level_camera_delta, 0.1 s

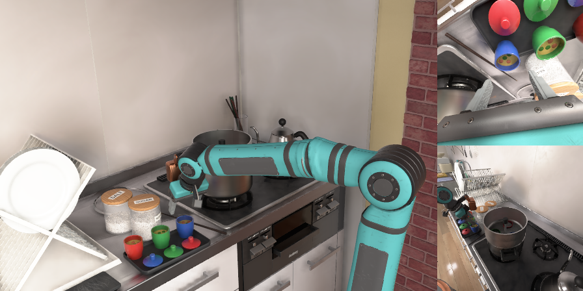R -146 752 1398, -25 87 42, -86 0 -51, 72. Camera 1711, -2 37 93, 100 5 0

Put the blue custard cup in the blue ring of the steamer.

R500512500500500500500
